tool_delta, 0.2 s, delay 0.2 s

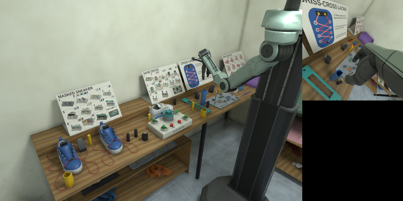R 473 663 1677, 0 100 -1, 65 0 76, 38, tips 19 17 149, 20 96 149, 8 52 90, -13 48 80. Base. Camera 952, -1 47 88, 100 1 0

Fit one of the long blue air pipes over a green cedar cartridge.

R499512577500501530501t500499500m500500500r500500500 B500500500
